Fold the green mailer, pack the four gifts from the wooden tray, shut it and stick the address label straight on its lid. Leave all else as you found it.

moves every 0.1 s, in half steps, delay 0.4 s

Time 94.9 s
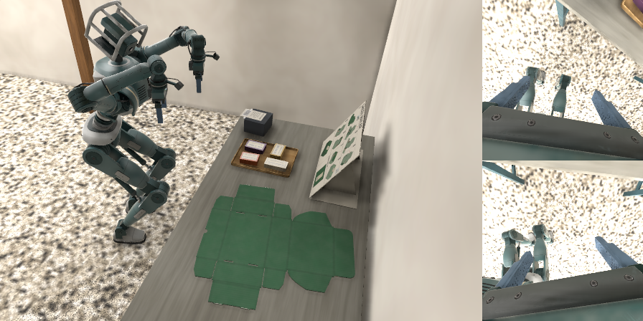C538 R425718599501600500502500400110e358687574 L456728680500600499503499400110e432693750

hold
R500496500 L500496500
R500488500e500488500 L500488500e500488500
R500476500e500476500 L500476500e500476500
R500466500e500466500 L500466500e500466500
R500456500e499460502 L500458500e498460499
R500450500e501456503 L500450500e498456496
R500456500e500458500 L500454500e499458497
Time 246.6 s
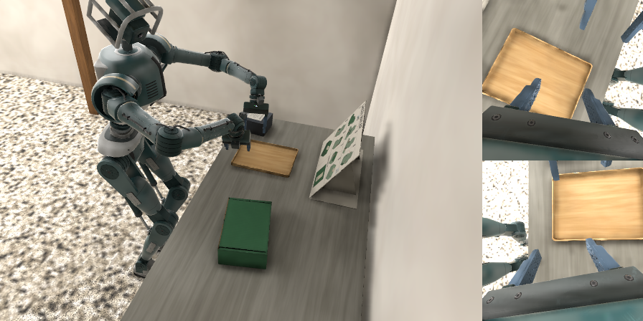C538 R502754593507588546599499487080e446690514 L520751620494588453401499512075e477706704

B500508500
hold
hold
hold
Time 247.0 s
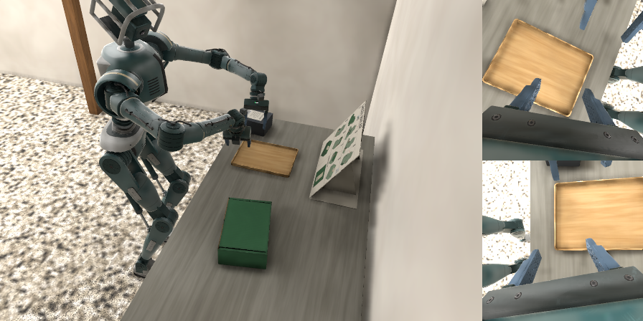C538 R503754599507588546599499487080e446690521 L521751627494588453401499512075e477706711

hold
hold
L494498518500500500460
L488498532500500496460
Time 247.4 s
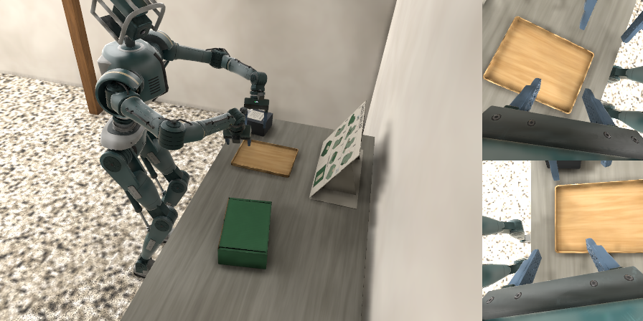C538 R503754601507588546599499487080e446690523 L521751628494588454401499512075e477706713

L486498540500498477460
L486496540499496458466
L486496540499496446500
L487496539498496441500
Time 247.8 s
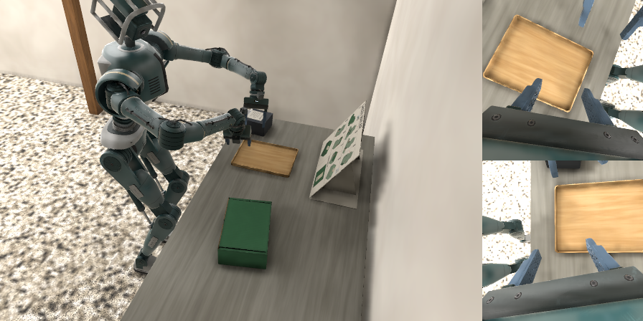C538 R503754600507588546599499487080e446690523 L520751631494588454401499512067e477706715

L485498538498496441500
L483498537499496439500
L485496538501498440500
L488494537501498440500
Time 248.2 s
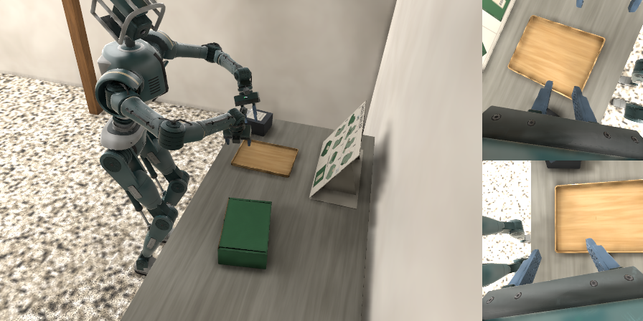C538 R503754601507588546599499487080e446690523 L517751640525585454406532509031e469706730

L489496535499496442500
L489496535499496442500e428550527
L489496535498496443500e424554523
L490496533498496443500e420556513
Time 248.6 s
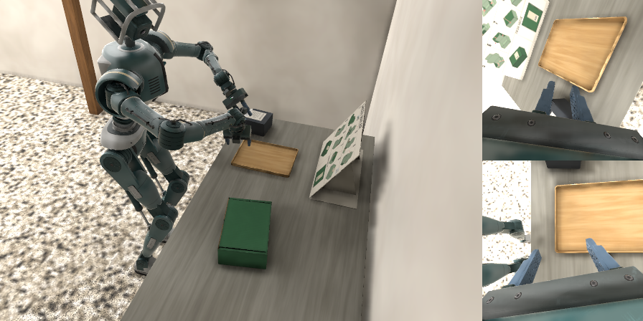C538 R503754601507588546599499487080e446690523 L514750648561564454430571506028e457710744

L489496535499496446500e416554509
L488498540501496452500e425540505
L488500540500496468500
L488500540499498486500
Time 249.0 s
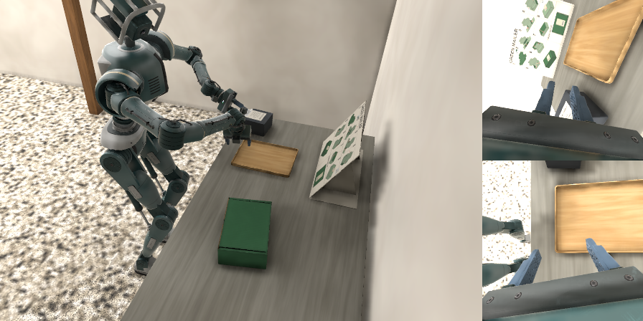C538 R503754601507588546599499487080e446690523 L511749656584532456466594503028e442719750

L488496540500500496500
L488496540
L488496540
L488498540
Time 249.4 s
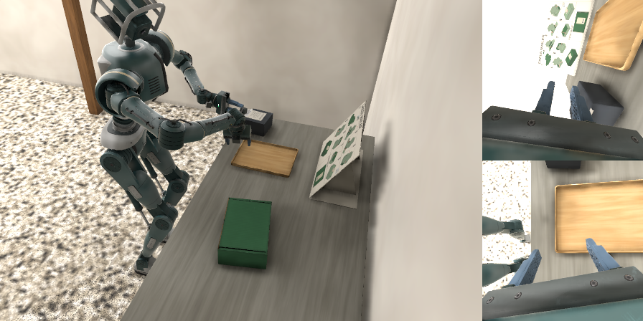C538 R503754601507588546599499487080e446690523 L508748664590506458494600502028e427727753

L488498540
L487496539
L487496539
L488498537
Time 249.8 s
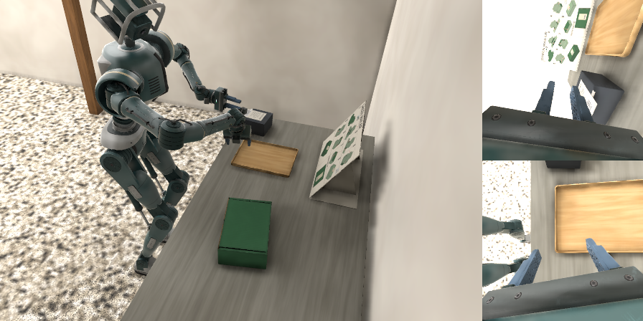C538 R503754601507588546599499487080e446690523 L505747673590505458495600502028e423719758

L488498540
L488496540
L492496530
hold
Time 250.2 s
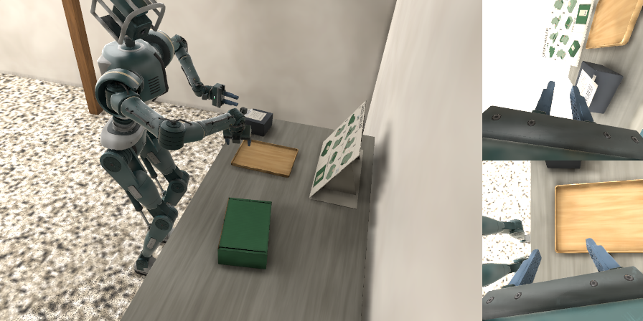C538 R503754601507588546599499487080e446690523 L502747682590505458495600502028e420709763

hold
L500506500
L503530499502498501500
L504554500
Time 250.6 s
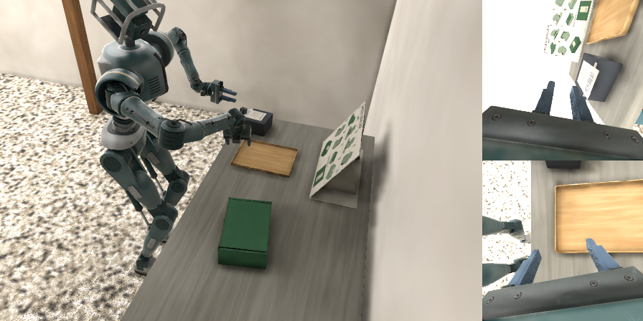C538 R503754601507588546599499487080e446690523 L500746689590505458496600502028e419700766

L507564500
L510562499
L523550493
L537534485
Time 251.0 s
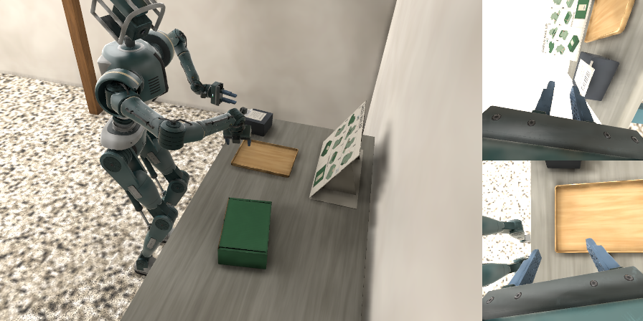C538 R503754601507588546599499487080e446690523 L501750689591505458495600503028e419702765

L550520478500498500500
L551508477
L531502486
L509500496
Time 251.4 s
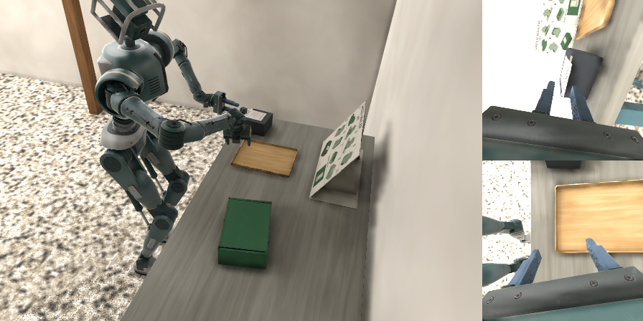C538 R503754601507588546599499487080e446690523 L505762687591505458495600502028e418714761

hold
hold
hold
L500500500500500500472
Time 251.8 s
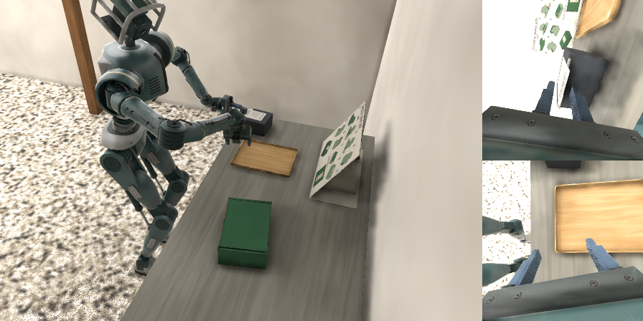C538 R503754601507588546599499487080e446690523 L513764684591505459495600502028e421723756

hold
hold
hold
hold
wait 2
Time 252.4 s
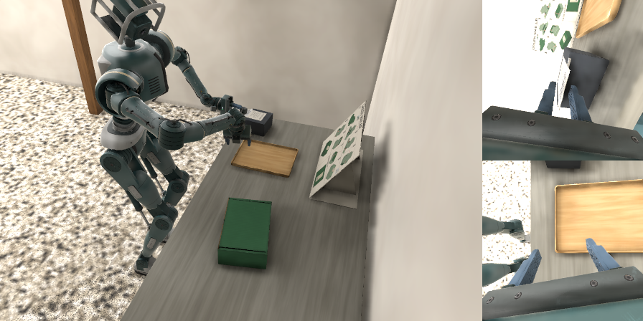C538 R503754601507588546599499487080e446690523 L513764684591505459495600502020e421723756

hold
L495474501
L490444506e502454524
L487430506e504442528
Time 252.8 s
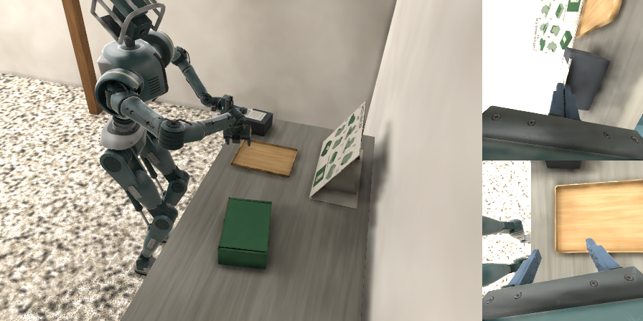C538 R503754601507588546599499487080e446690523 L513764684591505459496600502000e421723756

L488434505
L493462500
L497486501
hold
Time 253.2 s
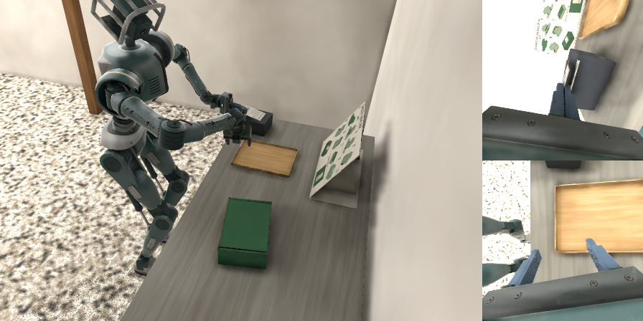C538 R503754601507588546599499487080e446690523 L512758684591505459495600503000e421718759

hold
hold
B500498500
B500495500
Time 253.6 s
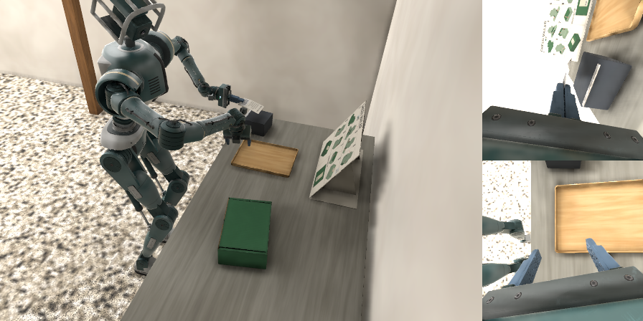C538 R503754601507588546599499487080e446690523 L510749685591506459495600503000e422711762

L501500498 B501492500
B501489500
B501485500
B501482500
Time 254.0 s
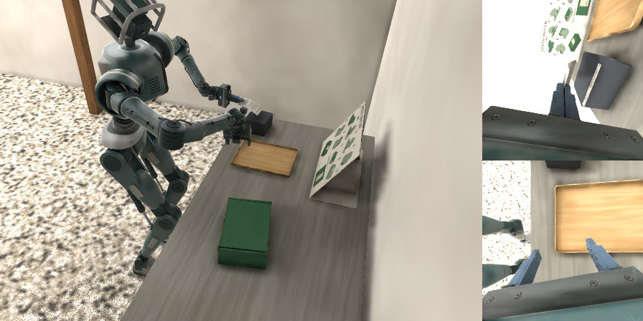C538 R503754600507588546599499487080e446690523 L510749685591505459495600502000e422711762

B502479500
B502476500
B502474500
B502472500
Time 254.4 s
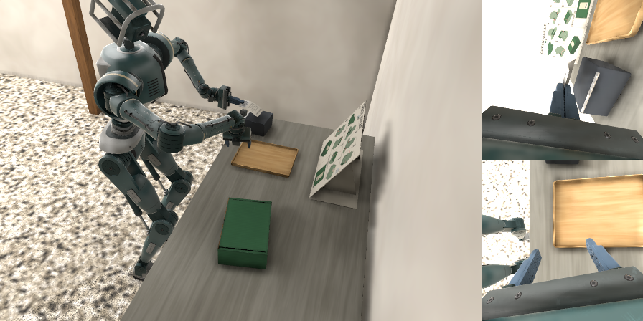C538 R503754596507588546599499487080e446690518 L510749680591505459495600502000e421711757

B502470500
B503468500
B503466500
B503464500
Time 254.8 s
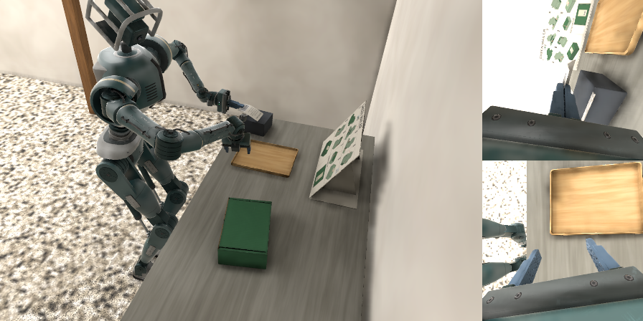C538 R502754585507588546599499487080e446690508 L509749670591505459495600502000e421711747

B503463500
B503463500
B503462500
B503462500
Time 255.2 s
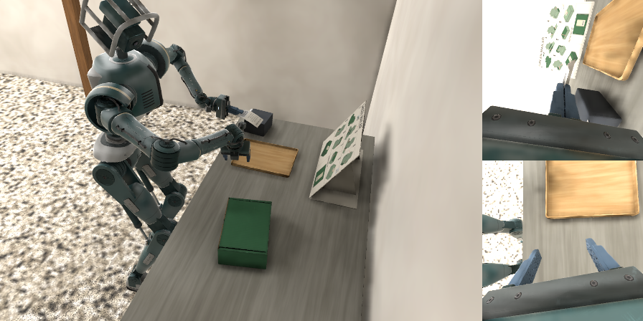C538 R502754571507588546599499487080e445690494 L509749655591505459495600502000e420711732

B503462500
B503462500
B503462500
B503463500
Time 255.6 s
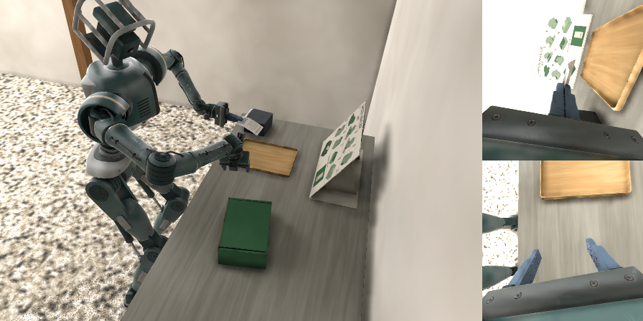C538 R501754554507588546599499487080e444690477 L508749639591505459495600502000e419711716

B502465500
B502467500
B503468500
B503469500
